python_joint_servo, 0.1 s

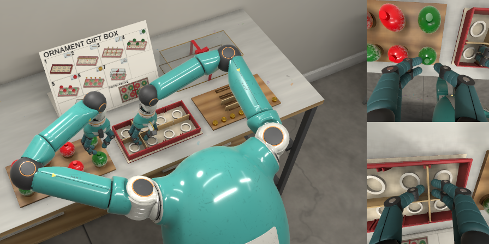R joints 133 37 -91 104 103 -68 2, 424 72 32, 1 12 -99, -1 99 12, 13, tips 0 -15 145, 12 14 146, -12 14 146. L joints 117 89 -69 128 -72 94 -24, 405 246 110, 0 3 -100, 0 -100 -3, 23, tips 0 21 145, 12 -19 147, -12 -19 147. Torso joints 360. Base. Camera -585 524 1543, 53 -33 -79, -47 -88 5
right.servo_j([2.317, 0.640, -1.595, 1.806, 1.803, -1.194, 0.037])
right.gripper.move(0.013)
right.move_thumb(0.000, -0.015, 0.145)
right.move_index(0.012, 0.014, 0.146)
right.move_middle(-0.012, 0.014, 0.146)
left.servo_j([2.048, 1.558, -1.210, 2.226, -1.254, 1.637, -0.414])
left.gripper.move(0.023)
left.move_thumb(0.000, 0.021, 0.145)
left.move_index(0.012, -0.019, 0.147)
left.move_middle(-0.012, -0.019, 0.147)
torso.move(0.360)
base.move(0.000, 0.000, 0.000)

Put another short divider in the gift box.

right.servo_j([2.351, 0.656, -1.591, 1.809, 1.842, -1.205, 0.032])
right.gripper.move(0.012)
left.servo_j([2.046, 1.558, -1.211, 2.227, -1.256, 1.635, -0.413])
left.gripper.move(0.022)
left.move_index(0.012, -0.019, 0.146)
left.move_middle(-0.012, -0.019, 0.146)
